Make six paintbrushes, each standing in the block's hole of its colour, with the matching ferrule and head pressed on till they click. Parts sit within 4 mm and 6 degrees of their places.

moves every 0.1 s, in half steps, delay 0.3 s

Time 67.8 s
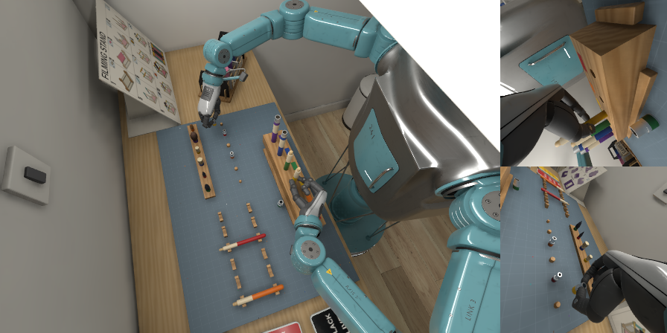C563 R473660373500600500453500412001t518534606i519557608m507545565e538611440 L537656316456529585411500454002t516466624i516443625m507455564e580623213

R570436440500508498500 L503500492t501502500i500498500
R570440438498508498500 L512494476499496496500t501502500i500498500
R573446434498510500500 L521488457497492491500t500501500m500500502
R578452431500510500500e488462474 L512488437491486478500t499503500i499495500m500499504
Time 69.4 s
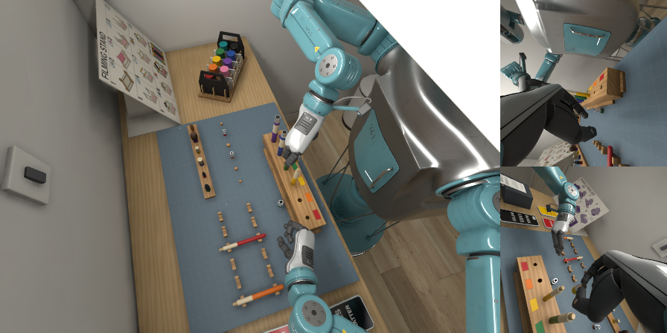C563 R533631319500600500433500425001t518534606i519557608m507545565e529584408 L523657275465583544461530413011t515471625i515435625m507457574e590609207

L457500439481468455500
R500500500 L457502439481468455500
L457502437481470455500
L457504437481470455500
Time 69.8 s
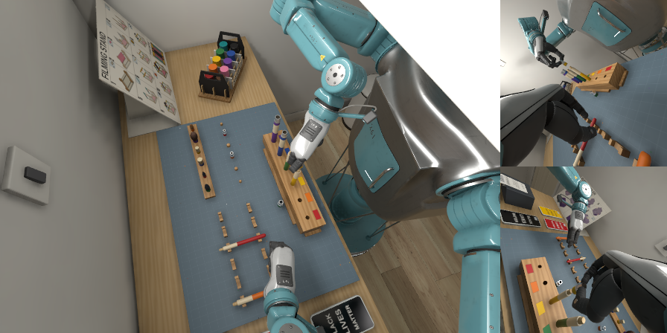C563 R534632318500600500433500426001t518534606i519557608m507545565e529585407 L515657261488596526491525404011t515471625i515435625m507457574e582606210

L457504439482470457500
L465504450485476465500
L477504466488484476500
L489502482492492487500
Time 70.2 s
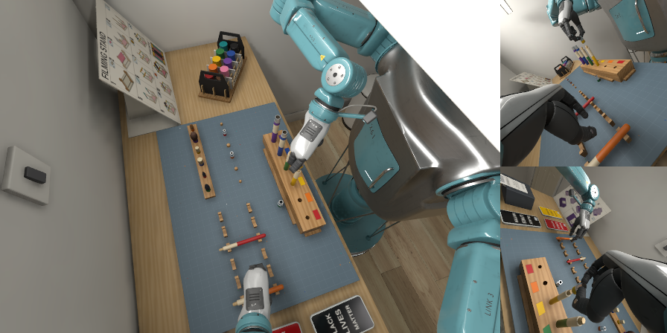C563 R534632318500600500433500426001t518534606i519557608m507545565e529585407 L507658248516598514519510402011t515471625i515435625m507457574e568604218

hold
hold
L500502502500500502500
hold
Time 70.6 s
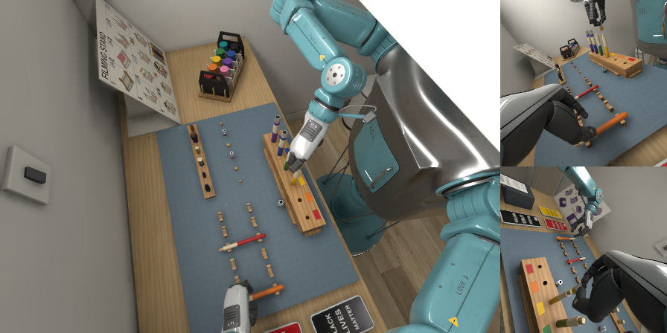C563 R534632318500600500433500426001t518534606i519557608m507545565e529585407 L504658241530595509530500405011t515471625i515435625m507457574e562604224

L500500500
hold
hold
R498508498 L506516501
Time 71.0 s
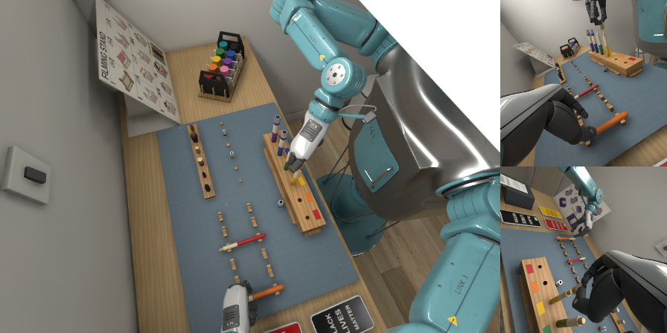C563 R534632318500600500433500426001t518534606i519557608m507545565e529585407 L504658241529595509530500405011t515471625i515435625m507457574e562604224

R499518496 L512534504
R499520496e499504492 L514546504
R500518498 L514546504t500496500i500502500
R502514502 L514540504t500494500i500505500
R502512502 L510528504t500494500
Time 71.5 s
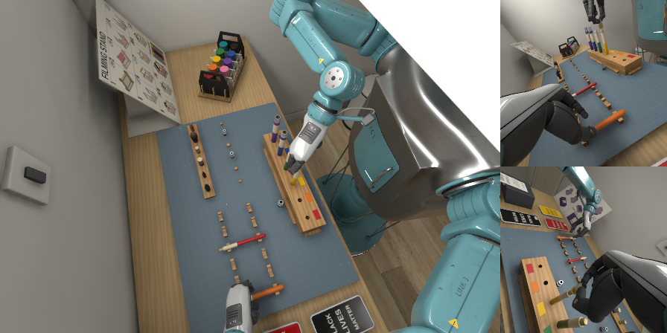C563 R534635317500600500433500426001t518534606i519557608m507545565e528586407 L505664242529595509530500405011t515471625i515435625m507457574e564606222

R500510502 L504514501t500494500i501505500
R500508500 Lt500494500i501505500
R500506500 Lt500500499i501505500
L500500502t500496498i500503499
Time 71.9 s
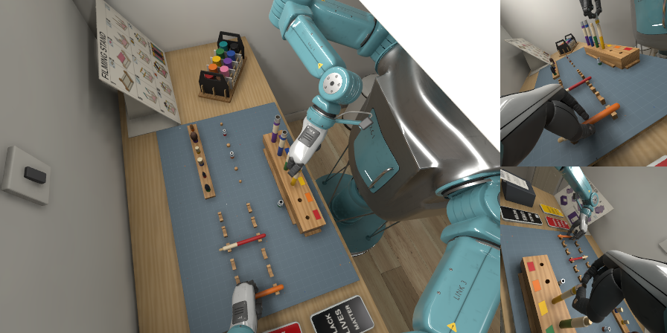C563 R534638318500600500433500426001t518534606i519557608m507545565e528587407 L507670242529595509530500405003t515466625i516440625m507457574e565609221

Lt500492497i500506497m500500497
hold
Lt500491498i501506498m500500497
L500500500m500500497
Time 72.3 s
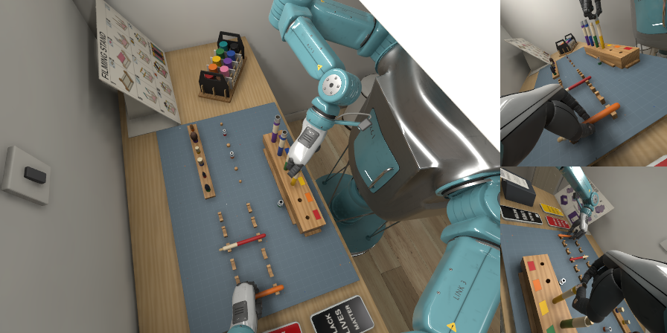C563 R534638318500600499433500426001t518534606i519557608m507545565e528587407 L507670242529595509530500405001t516465624i516442625m507456573e565609221

Lm500500497
Lm500500497
hold
Lm500500497
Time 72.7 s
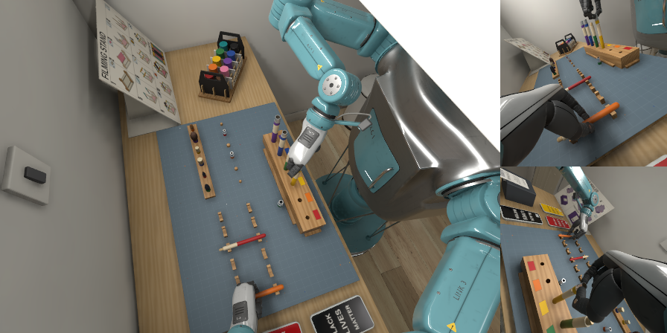C563 R534638318500600500433500426001t518534606i519557608m507545565e528587407 L507670242529595509530500405000t515464625i516441625m507456569e565609221

hold
hold
Lm500499498
hold
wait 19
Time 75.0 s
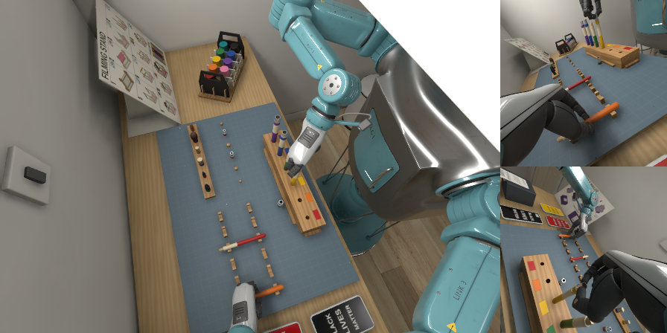C563 R534638318500600500433500426001t518534606i519557608m507545565e528587407 L507670242529595509530500405001t515464625i516441625m507455564e565609221

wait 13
R500512502 L500472502502502502500
R502522502 L503446505505506509500e516470486
R501528504 L510436514507512517500
R501532504 L519446523510516524500t501493498
R501538506 L521462532512520528500
R501542506 L522476538513520530500
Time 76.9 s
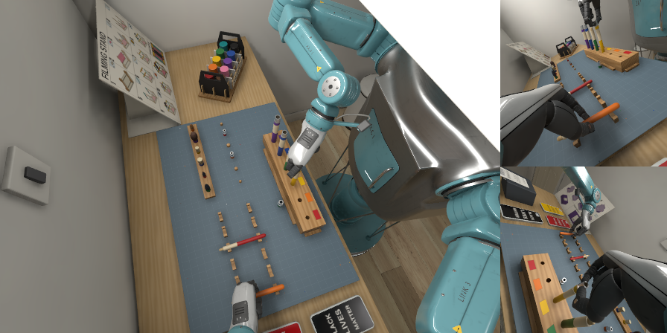C563 R534640318500600499433499426001t518535605i519557607m507545565e528588407 L508663243525596510527503404001t515464625i516441625m507455564e568604218

L524484540513522530500
R501536506 L524486540513522530500
R501526504 L522486538513522530500
R500512502i500495501m500500499 L522486538515520531500
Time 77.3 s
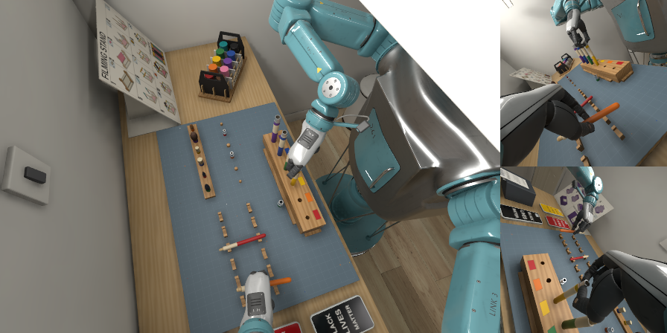C563 R534641318499600497433497426001t518536603i519559605m507545565e528590407 L512655251507598516512515402001t515464625i516441625m507455564e578603212

R500500500t500501500i500498500m500500499 L524486538515520531500
R500492498t500500499i500501499m500500501 L524484538513522530500
R500488498502500500500t500499500i500502499m500500501 L524484540513522530500
R500486498t500498499i500502499 L524484540513522532500
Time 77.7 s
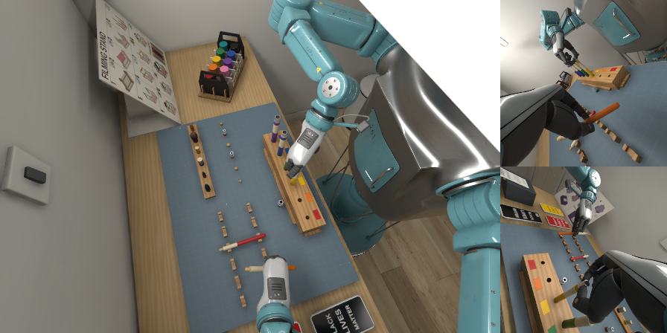C563 R534640318500600499433499426001t517535604i519558606m507545565e528589407 L517652259488596526492525404001t515464625i516441625m507455564e586605208

R500486500t500497501i500503500 L526486539513522532500
R500482500t500497499e506480501 L526488539513522530500
R500476500t500497501i500502501m500499503e506480501 L524488540513522530500
R498474502i499501502m500499505e506484503 L524490540513522530500
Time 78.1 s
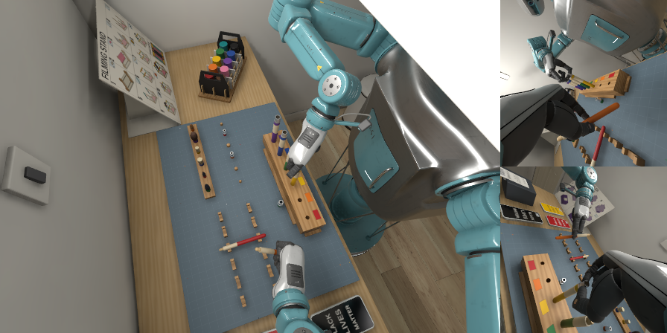C563 R535638318500600500433500426004t518534604i519561605m507545565e528587406 L521649268472588538470529409001t515464625i516441625m507455564e591606206

R480484513500498500500t500498502i499502502m500500506 L524490540513522530500
R456496525500494500500m500500505 L526492542513522530500
R433508538500490500500 L525494544513522530500
R420516546500488500500t500500501m500500502 L525496544513520530500
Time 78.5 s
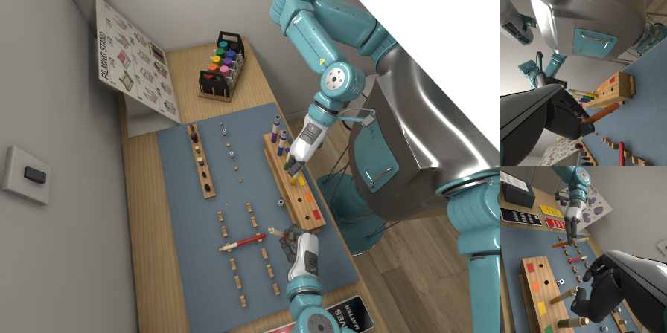C563 R534633318500600500433500426008t517530605i518563607m507544569e529584408 L526646277460576551450529418001t515464625i516441625m507455564e594607206

R415522552500488500500 L525496544513520530500
R415528552500488500500 L527498547513522530500
R415536550500488500500 L525498546513522532500
R418542548500488500500e508534538 L525500546513522532500
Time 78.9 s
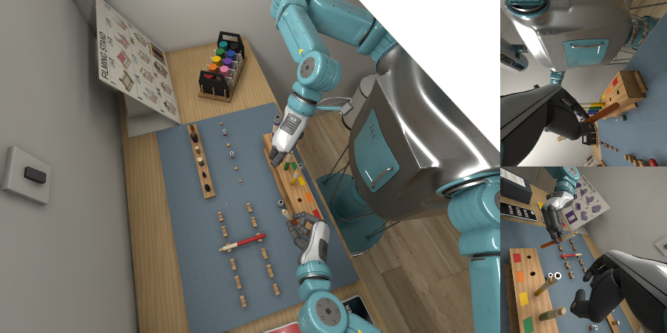C563 R520635326500600500439500421010t517529606i518564607m507544573e530591421 L531644286453561564433523430001t515464625i516441625m507455564e596609205

R422548547500488502500e508532530 L525498546513522530500e485508504
R424554545500488502500 L524500544514522528500
R429558542500488500500 L519508535510516524500
R435560539500488500500 L512516524506510515500
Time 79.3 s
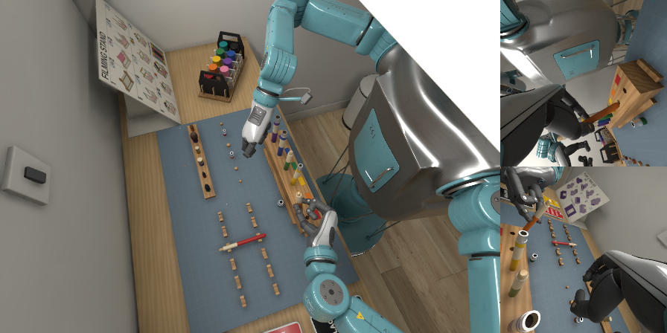C563 R503643337500600500446500416010t518529606i518564607m507544574e532599429 L537643297452543577419512443001t515464625i516441625m507455564e594612206

R453554527500492502500 L506514511503506507500
R473542516500494502500
R489524506 L500500498500500500500
hold
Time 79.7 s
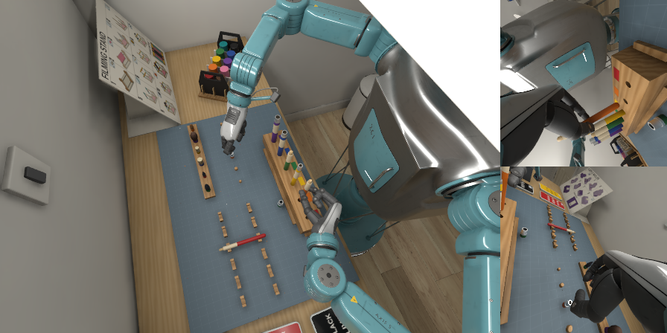C563 R489655345501600500453500412010t518529606i518564607m507544574e532607431 L540644303455531584412503452001t515464625i516441625m507455564e591614207

L500500500
hold
hold
R502518498 L498508500500500502500
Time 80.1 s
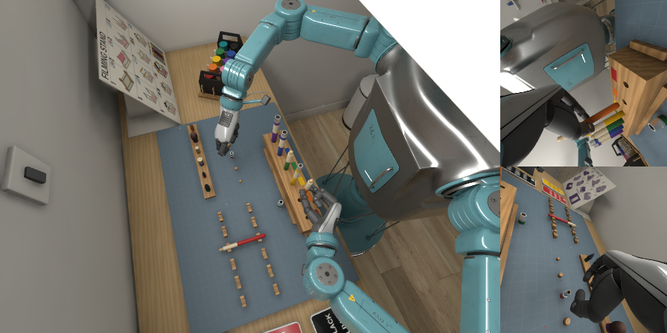C563 R486659347500600500455500411010t518529606i518564607m507544574e533609431 L540644303456531584412502453001t515464625i516441625m507455564e591614207

R504536499 L498514500497502504500
R504548501 L498516498
R502548500t500503500i500498501e500516498 L500516500
R500542500t500505500i500496501 L500516500
R500528500i500495500 L500514500
